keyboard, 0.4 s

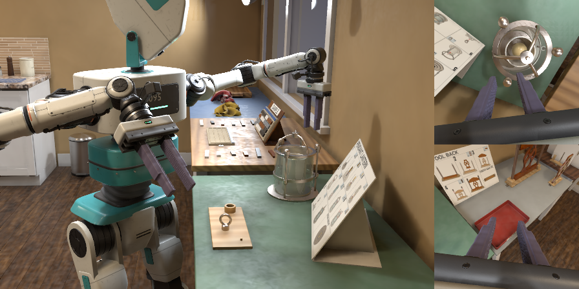R -74 340 896, 53 64 -56, -72 0 -69, 42. L 360 403 1716, 1 100 0, -58 0 81, 40. Base. Camera 682, 0 27 96, 100 -1 0

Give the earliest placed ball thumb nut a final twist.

L> a28 r6 s16 q43
